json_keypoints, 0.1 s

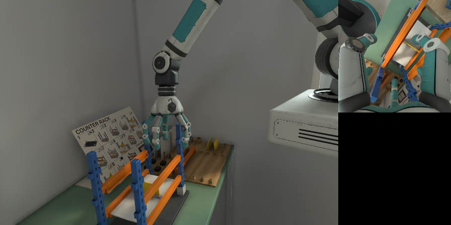R 467 244 1089, -11 15 -98, 99 0 -11, 125, tips 0 -72 147, 67 -22 147, 41 57 147, -41 56 147, -67 -22 147. Base. Camera -13 699 1368, 69 -67 -26, -71 -71 -5
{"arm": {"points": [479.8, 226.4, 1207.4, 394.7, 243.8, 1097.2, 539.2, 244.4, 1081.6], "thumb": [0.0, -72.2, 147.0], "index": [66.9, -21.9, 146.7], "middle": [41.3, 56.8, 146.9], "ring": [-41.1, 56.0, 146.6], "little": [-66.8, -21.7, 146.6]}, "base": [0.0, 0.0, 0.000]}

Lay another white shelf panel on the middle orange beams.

{"arm": {"points": [505.5, 159.6, 1227.7, 431.2, 216.6, 1128.9, 550.5, 177.5, 1100.4], "thumb": [0.0, -66.2, 147.0], "index": [55.9, -17.9, 146.7], "middle": [34.3, 47.8, 146.9], "ring": [-34.0, 47.0, 146.6], "little": [-55.8, -17.7, 146.6]}}
